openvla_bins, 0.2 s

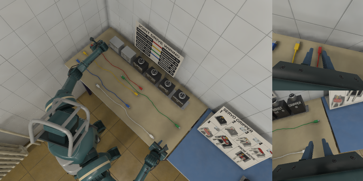R 182 362 1294, 46 -22 86, 73 65 -22, 30. L -368 -384 1635, -57 -23 79, 68 -67 30, 31. Base. Camera 2262, 3 -35 -93

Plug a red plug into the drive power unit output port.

128 128 128 128 128 128 69 128 127 132 128 128 128 71 128 128 128
